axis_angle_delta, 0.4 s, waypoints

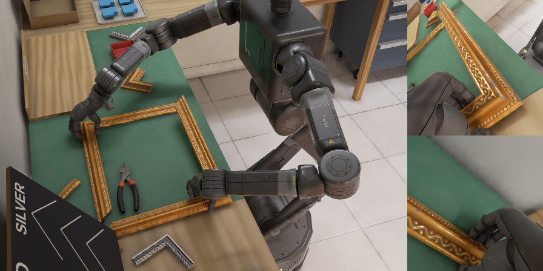R 635 -88 15, 0 0 -100, 100 0 0, 39, tips 16 19 124, 23 72 126, 5 73 126, -12 72 121, -28 68 109. L 331 323 20, 1 1 -100, 0 100 1, 34, tips 15 -20 124, 15 -69 125, 3 -69 125, -13 -71 122, -28 -67 110. Base. Camera 603 1154 1109, -22 -70 -69, -95 30 0

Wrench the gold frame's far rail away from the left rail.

right position: 0.0 0.0 -0.1; rotation: 0.58 0.76 -0.31 0.3; gripper: 2.5; thumb: 0.5 5.2 -2.4; index: -0.3 -3.0 -1.0; middle: 0.0 -1.7 -0.6; ring: 0.0 -0.5 -0.1; little: 0.0 0.0 0.0
left position: 0.1 0.6 -0.5; rotation: -0.31 -0.08 0.95 0.6; gripper: 1.9; thumb: 0.5 -5.1 -2.4; index: 0.5 3.1 -1.2; middle: 0.1 1.4 -0.5; ring: 0.0 0.6 -0.1; little: 0.1 0.5 -0.1
base: -0.1 0.0 0.0
